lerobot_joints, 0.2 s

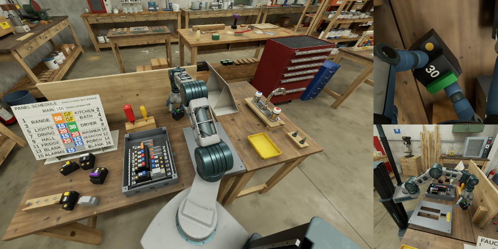R joints 64 -39 49 59 -1 72 -122, 593 -359 112, 0 0 -100, -13 99 0, 34, tips 0 -26 156, 102 0 154, 0 27 157, -104 0 153. Torso joints 574. Base. Head -43 46. Camera -1 108 748, 51 -48 -72, -68 -73 0
{"j1.pos": 63.9, "j2.pos": -39.2, "j3.pos": 49.1, "j4.pos": 59.3, "j5.pos": -0.6, "j6.pos": 71.5, "j7.pos": -121.6, "grip.pos": 21, "thumb_x.pos": 0.0, "thumb_y.pos": -26.3, "thumb_z.pos": 156.3, "index_x.pos": 102.2, "index_y.pos": 0.0, "index_z.pos": 153.6, "middle_x.pos": 0.0, "middle_y.pos": 26.7, "middle_z.pos": 156.7, "ring_x.pos": -104.0, "ring_y.pos": 0.0, "ring_z.pos": 152.7, "t1.pos": 574.0, "forward.pos": 0.0, "left.pos": 0.0, "turn_left.pos": 0.0, "pan.pos": -43.0, "tilt.pos": 45.8}

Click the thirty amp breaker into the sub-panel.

{"j1.pos": 65.9, "j2.pos": -44.0, "j3.pos": 41.4, "j4.pos": 65.6, "j5.pos": -0.6, "j6.pos": 72.9, "j7.pos": -116.2, "grip.pos": 12, "thumb_x.pos": 0.0, "thumb_y.pos": -8.0, "thumb_z.pos": 148.4, "index_x.pos": 97.2, "index_y.pos": 0.0, "index_z.pos": 155.6, "middle_x.pos": 0.0, "middle_y.pos": -0.4, "middle_z.pos": 142.5, "ring_x.pos": -99.0, "ring_y.pos": 0.0, "ring_z.pos": 155.7, "t1.pos": 573.5, "forward.pos": -0.1, "left.pos": 0.0, "turn_left.pos": 0.0, "pan.pos": -42.9, "tilt.pos": 45.8}
